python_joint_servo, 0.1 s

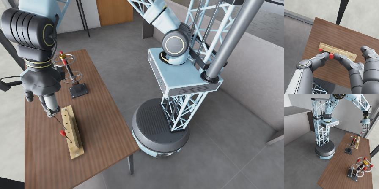R joints 33 50 79 114 112 -53 -48, 659 265 1007, 25 17 -95, 56 -83 0, 9, tips 0 -18 175, 30 97 175, 0 14 177, -30 100 174. Torso joints 472. Base. Camera 396 605 1422, -18 -64 -75, -98 21 5
arm.servo_j([0.581, 0.868, 1.386, 1.996, 1.963, -0.922, -0.834])
arm.gripper.move(0.009)
arm.move_thumb(0.000, -0.018, 0.175)
arm.move_index(0.030, 0.097, 0.175)
arm.move_middle(0.000, 0.014, 0.177)
arm.move_ring(-0.030, 0.100, 0.174)
torso.move(0.472)
base.move(0.000, 0.000, 0.000)

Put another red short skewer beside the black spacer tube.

arm.servo_j([0.588, 0.863, 1.399, 1.989, 1.978, -0.933, -0.845])
arm.gripper.move(0.000)
arm.move_thumb(0.000, -0.011, 0.173)
arm.move_index(0.030, 0.095, 0.176)
arm.move_middle(0.000, 0.002, 0.173)
arm.move_ring(-0.030, 0.097, 0.175)
